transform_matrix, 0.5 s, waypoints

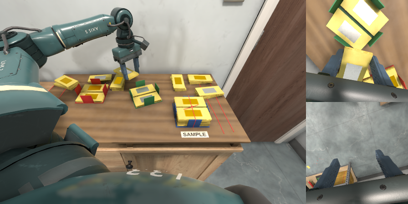R 252 -399 1039, 1 0 -100, 87 50 1, 76. L 447 409 966, -2 -7 -100, -99 11 1, 56. Base. Head 35 45. Camera 96 47 1281, 58 41 -71, 57 -82 0
right matrix: -0.501 0.865 0.011 0.252 0.865 0.501 -0.001 -0.399 -0.007 0.009 -1.000 1.039; gripper: 0.076
left matrix: -0.108 -0.994 -0.016 0.447 -0.991 0.109 -0.073 0.409 0.074 0.008 -0.997 0.966; gripper: 0.056
base: 0.000 0.000 0.000
head: 0.610 0.785

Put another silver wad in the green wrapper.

right matrix: -0.501 0.866 0.012 0.252 0.866 0.501 -0.001 -0.399 -0.006 0.010 -1.000 1.039
left matrix: -0.545 -0.836 -0.072 0.448 -0.829 0.549 -0.106 0.288 0.128 0.002 -0.992 0.948; gripper: 0.053
